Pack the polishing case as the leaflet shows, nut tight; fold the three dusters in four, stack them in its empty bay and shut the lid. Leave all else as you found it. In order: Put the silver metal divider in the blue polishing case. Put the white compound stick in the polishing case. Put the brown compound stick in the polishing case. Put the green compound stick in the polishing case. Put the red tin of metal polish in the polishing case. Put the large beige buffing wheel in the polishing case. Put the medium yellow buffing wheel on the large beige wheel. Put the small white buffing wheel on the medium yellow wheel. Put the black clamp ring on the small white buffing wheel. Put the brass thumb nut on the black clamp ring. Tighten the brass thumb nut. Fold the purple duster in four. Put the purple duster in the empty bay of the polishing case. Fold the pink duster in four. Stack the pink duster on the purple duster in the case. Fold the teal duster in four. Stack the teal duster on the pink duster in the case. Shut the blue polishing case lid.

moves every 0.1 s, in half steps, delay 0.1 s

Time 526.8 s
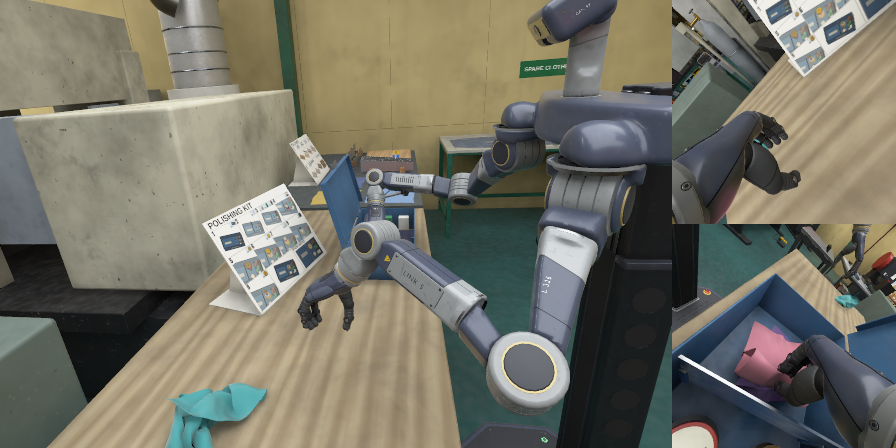C520 R527636557500600500482500402000t514535624i522550625m504551626r488548622l472549609e599591560 L486616422500600500590500456052t515487624i521420625m504419625r488419622l473417610e552592350

Rt502491501i500516501m500512500r500517500l499518501
Rt501488501i500518500m500513500l500512500
Rt500493501i500506499m500507500r500507500l501506499
Rl501503499
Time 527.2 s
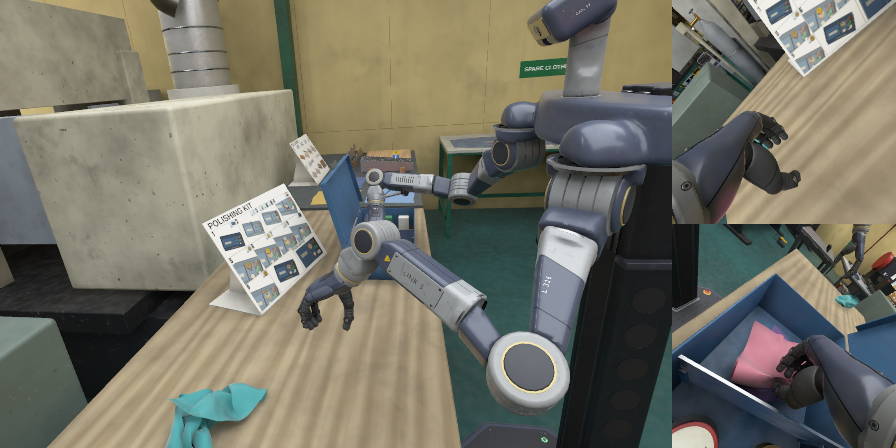C520 R527636557500600500482500402021t515529624i521566626m504564625r487564622l471566610e599591560 L486616422500600500590500456052t515487624i521420625m504419625r488419622l473417610e552592350

hold
hold
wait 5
R502496498
R502492498
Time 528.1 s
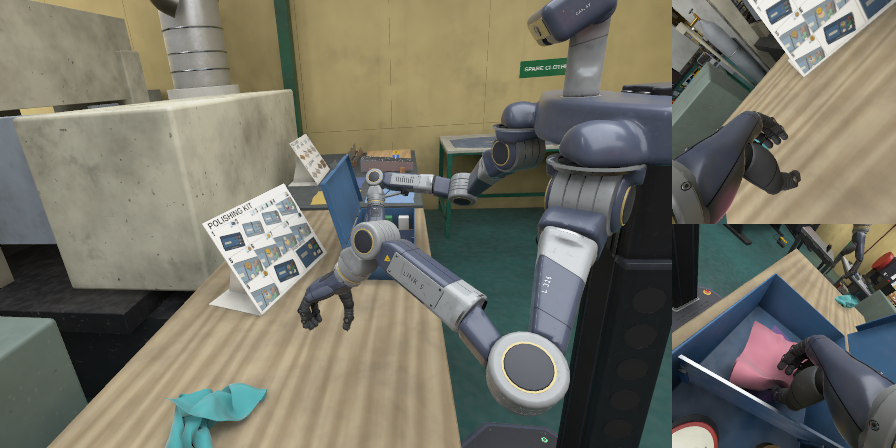C520 R527636557500600500482500402026t515526625i521567626m504567625r487567622l472569609e599591560 L486616422500600500590500456052t515487624i521420625m504419625r488419622l473417610e552592350

R502486498
R502480498
R500476498
R500474496
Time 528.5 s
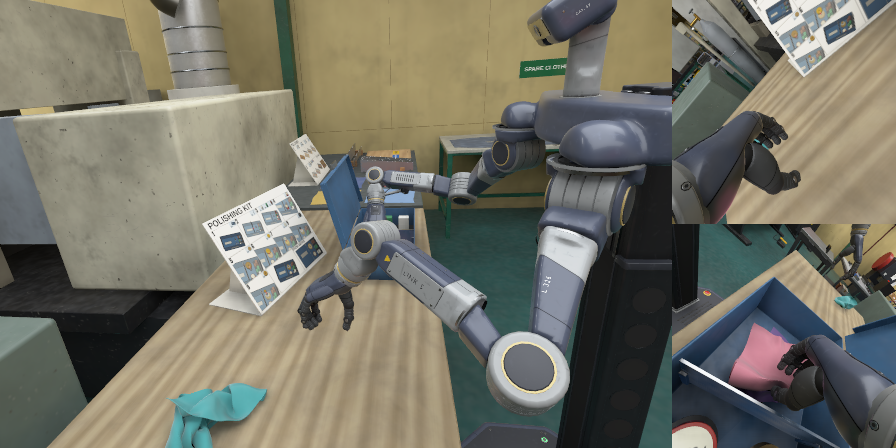C520 R527634557500600500483500402026t515526625i521567626m504567625r487567622l472569609e599591560 L486616422500600500590500456052t515487624i521420625m504419625r488419622l473417610e552592350

R500470494
R500468494
R501468492500504500500e501488508
R501468492500506500500
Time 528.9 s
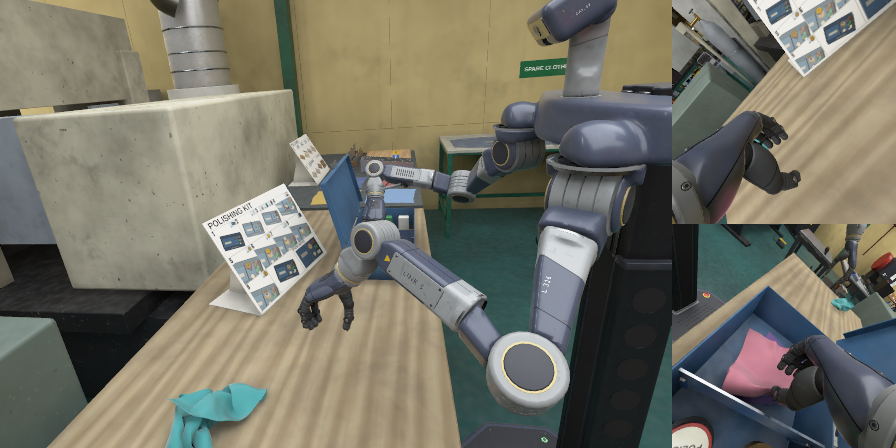C520 R527628556500600500482500402026t515526625i521567626m504567625r487567622l472569609e598589561 L486616422500600500590500456052t515487624i521420625m504419625r488419622l473417610e552592350

R501468492500506500500
R499470490500508500500
R499472488500510500500
R501474490500510502500
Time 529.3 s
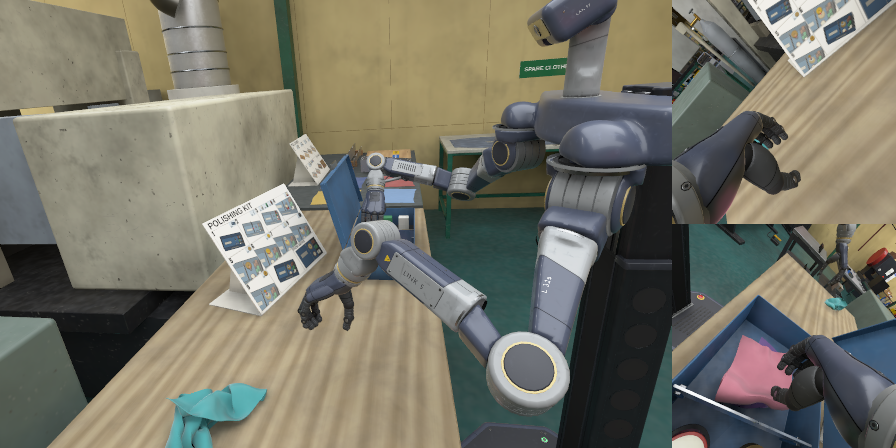C520 R526621555500600500477500403026t515526625i521567626m504567625r487567622l472569609e599587562 L486616422500600500590500456052t515487624i521420625m504419625r488419622l473417610e552592350

R501478492500510502500
R499482492500510500500
R499486492500512500500
R499488492500512500500
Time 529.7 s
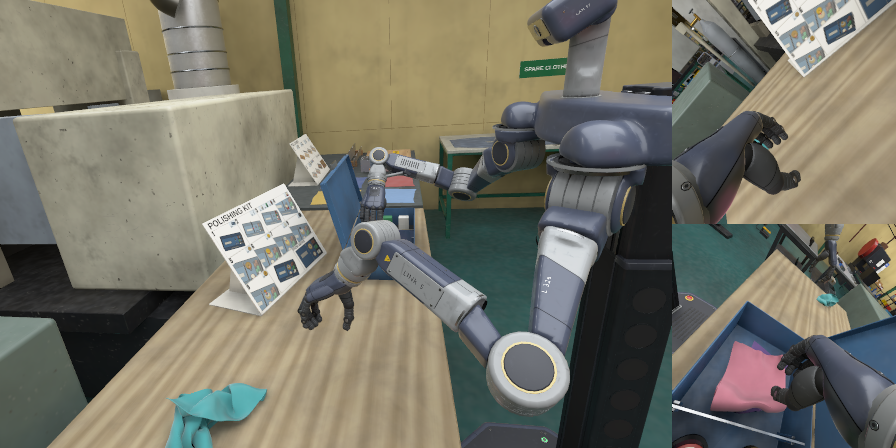C520 R526616553500600500470500405026t515526625i521567626m504567625r487567622l472569609e600588562 L486616422500600500590500456052t515487624i521420625m504419625r488419622l473417610e552592350

R501488492500512500500
R501488492500514500500
R501488492500514500500
R501488492500512500500
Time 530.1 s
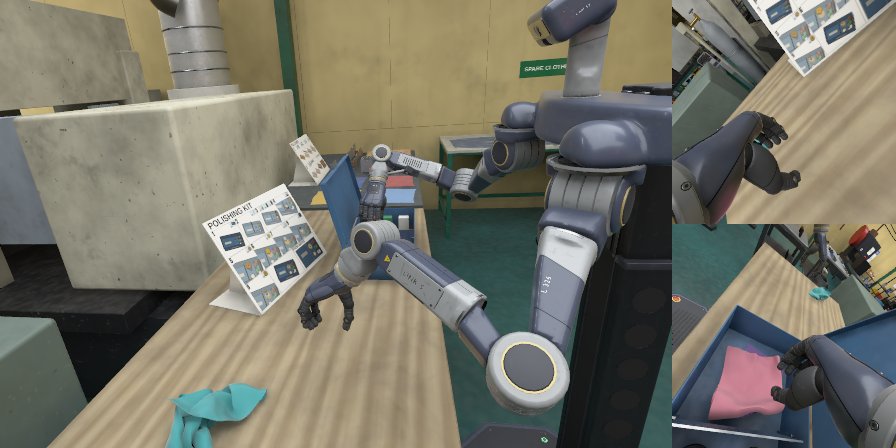C520 R525614552500600500461500408026t515526625i521567626m504567625r487567622l472569609e602589562 L486616422500600500590500456052t515487624i521420625m504419625r488419622l473417610e552592350

R500488494500512500500
R500488494500512500500e506498502
R501488492500512500500e506498502
R500488494500512500500e504500500
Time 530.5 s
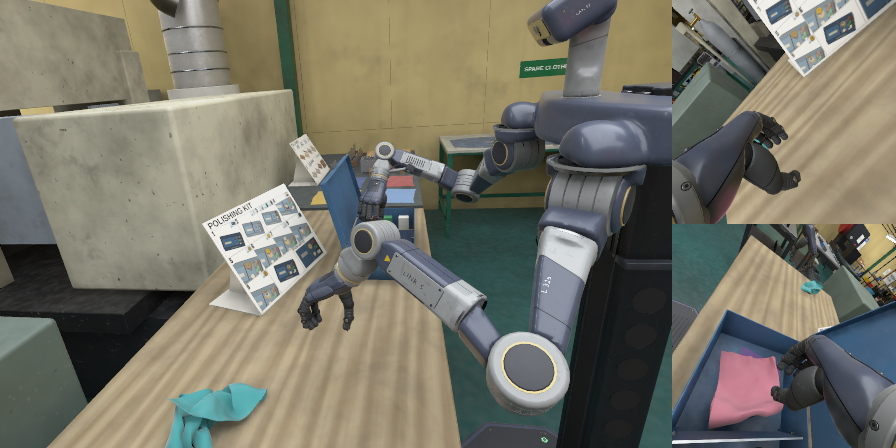C520 R525612550500600500452500412026t515526625i521567626m504567625r487567622l472569609e603589562 L486616422500600500590500456052t515487624i521420625m504419625r488419622l473417610e552592350

R500490494500510500500e504500500
R500492494500508502500
R500492496500506502500
R500494496500506500500
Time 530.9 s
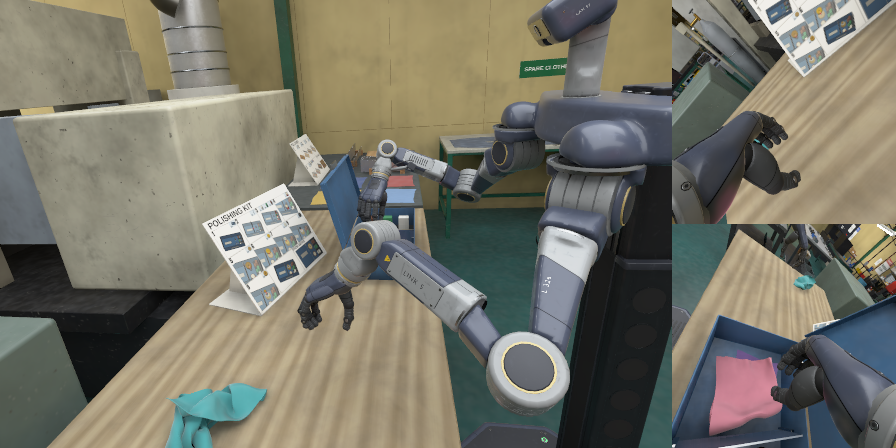C520 R524610549500600500445500416026t515526625i521567626m504567625r487567622l472569609e604589562 L486616422500600500590500456052t515487624i521420625m504419625r488419622l473417610e552592350

R502496496
hold
R502498498
hold
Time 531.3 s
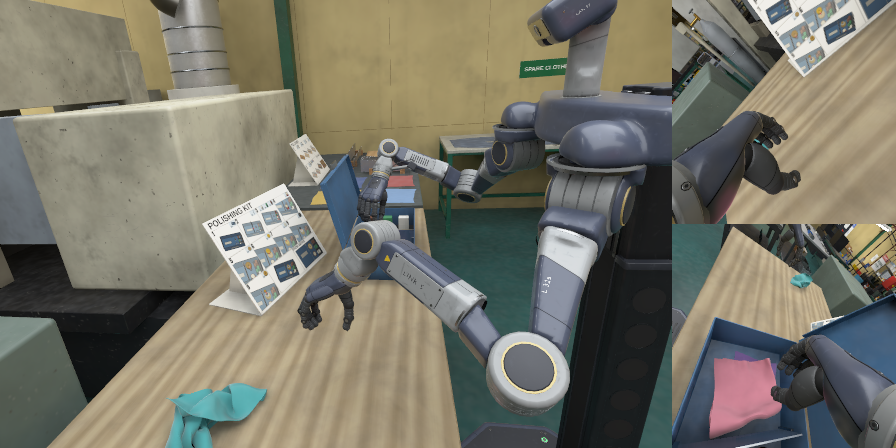C520 R524609549500600500443500418026t515526625i521567626m504567625r487567622l472569609e605589562 L486616422500600500590500456052t515487624i521420625m504419625r488419622l473417610e552592350

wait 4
R499498488500502500500t500493500i500507500m500507500r500507500l500507500 L499498492t500497500i500502500m500501500r500503500l500503500
R498496474500506500500t500489500i500510500m500511500r500511500l500511500 L495498486t500488499i500506499m500503499
R494494462500508500500 L493496478500498500500t500496500i500502500m500501500r500502500
R493494453500508500500 L492496471500496500500t500487498i500507499m500505499
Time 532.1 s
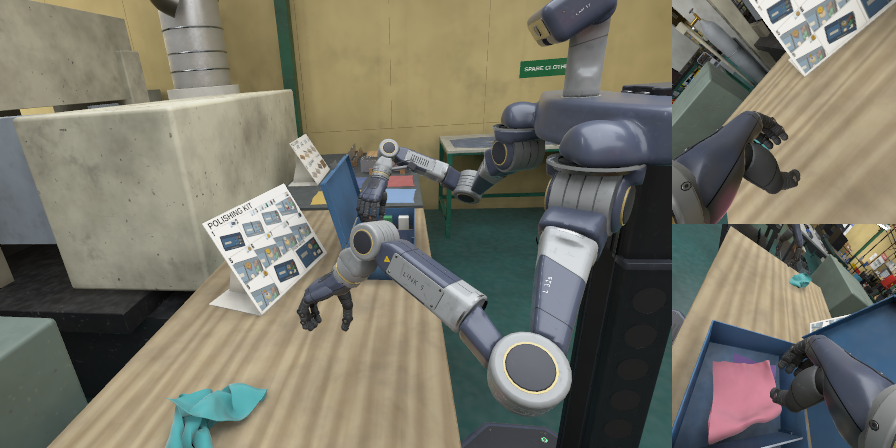C520 R524609546500600500442500419036t515521625i521573626m504573625r487573622l472575609e604590561 L485616421500600500590500456047t515483624i521422625m504420625r488421622l473419610e552592350

R490494443500510500500 L488496465500496500500t499505501i500499501m500501501
R488494433500512500500 L486494463500496500500
R487492427500514500500e484508493 L485494459e509490485
R487492423500514500500e480504493 L483494455500496502500e509488483
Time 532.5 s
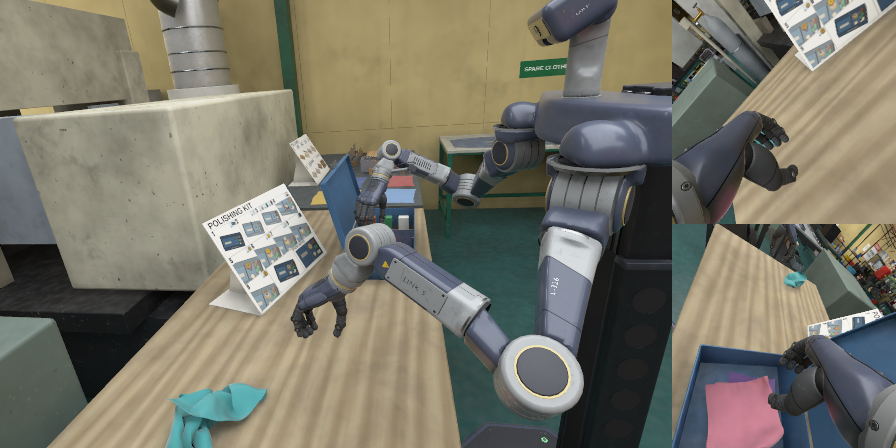C520 R521608534500600500436500424047t515516625i521577626m504578625r487578622l472580609e602593559 L482615414500600500591500459042t515481624i521424626m504423625r488422622l473420610e554592348

R485492421500514502500e475506490 L483494453500494500500
R485492419500514502500e469504490 L483492455500496500500
R483492421500516500500e463500490 L483494455500496500500
R479494422500516500500e457498487 L483494455500496502500
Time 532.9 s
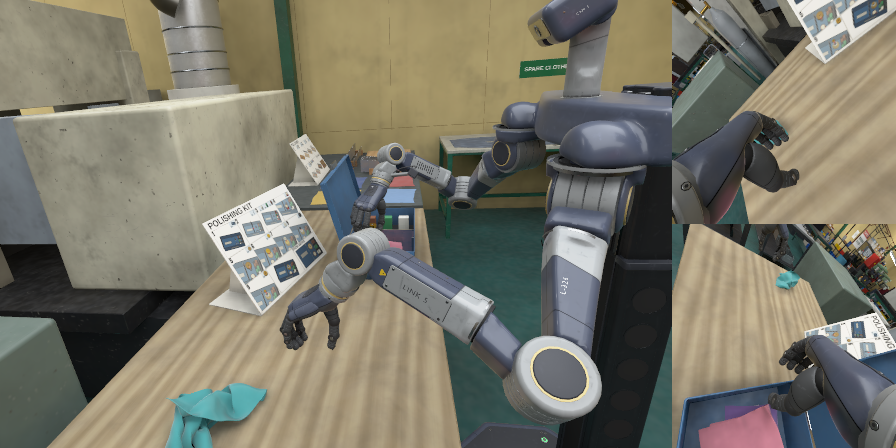C520 R518606517500600500428500431047t515516625i521577626m504578625r487578622l472580609e597594557 L478614404500600500592500462046t514484625i521423626m504422626r488422622l473420610e557589344

R475496424498514502500e451496485 L483492455500496500500
R473496426498512502500 L483492455500494500500
R471498426500512500500 L483494457
R469498426500514500500 L483494455500496500500
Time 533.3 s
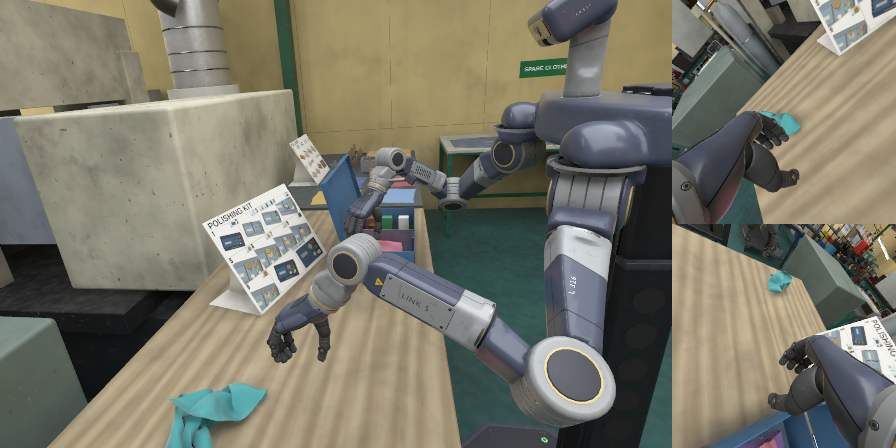C520 R512605500500600500420500439047t515516625i521577626m504578625r487578622l472580609e587593554 L474613394500600500594500465046t514484625i521423626m504422626r488422622l473420610e558588342

R467498428500514502500 L483494455500494500500
R467498428500512502500 L481494457500494502500
R469500428500512500500e440482466 L479496459500494502500
R469500428500514500500e442480464 L478498461500494500500
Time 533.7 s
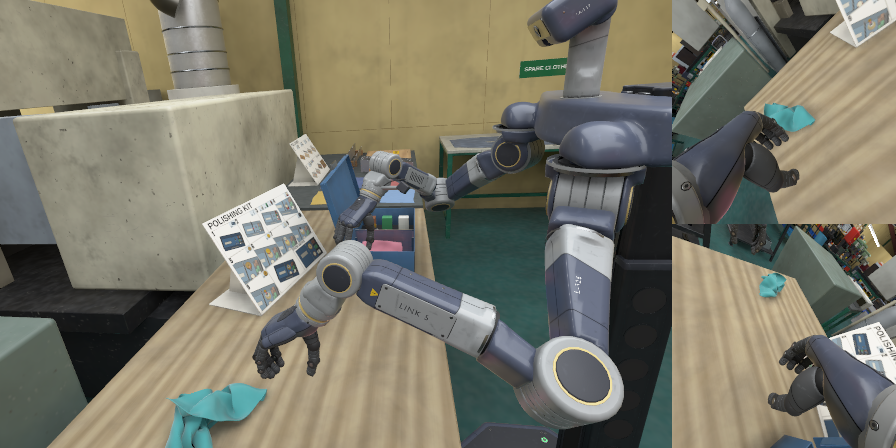C520 R504605484500600500415500448047t515516625i521577626m504578625r487578622l472580609e573591548 L469612384500600500595500469046t514484625i521423626m504422626r488422622l473420610e559587341

R466500430500514502500 L478500461500494500500
R462500431500512502500 L476500460500494500500
R460504435498510502500 L474500460498494500500
R456506437498510502500 L474502462498494502500e488484497
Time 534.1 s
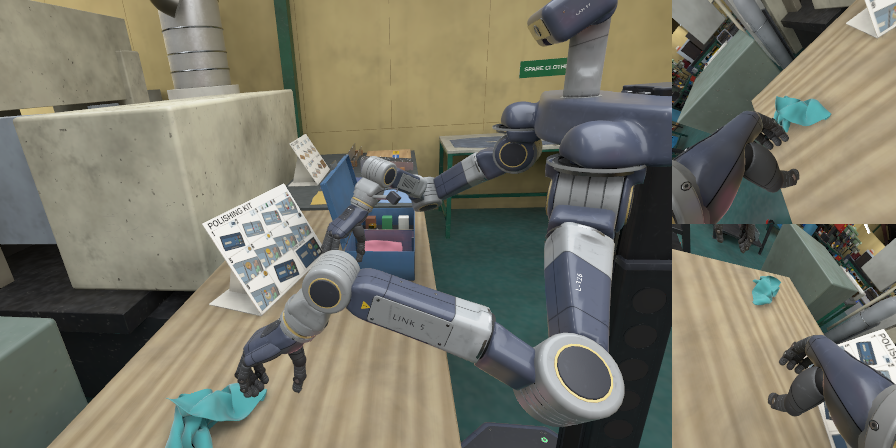C520 R496605468501600500410501456047t515516625i521577626m504578625r487578622l472580609e560586538 L464612375500600501596500473046t514484625i521423626m504422626r488422622l473420610e558585340

R452508441500510502500 L474502462500494502500
R452510443500508502500 L476502460500492500500
R453510447500508500500e465476448 L476502464500492500500
R457508451500508500500 L478500469500494502500
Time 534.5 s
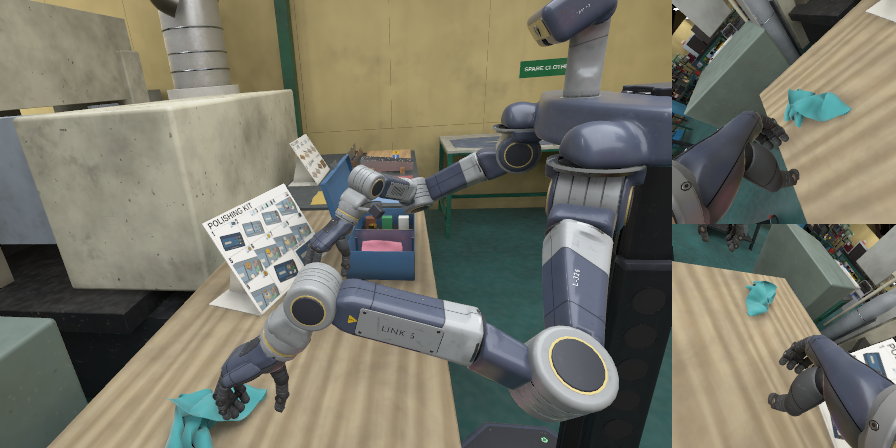C520 R485608455500600500407500463047t515516625i521577626m504578625r487578622l472580609e551583526 L458613366500600500598500478046t514484625i521423626m504422626r488422622l473420610e556582340

R463506460500506502500 L482500473500496502500
R470506466500506502500 L485500477500496500500
R476504472 L489500483
R483502481498502502500 L493498488498498500500
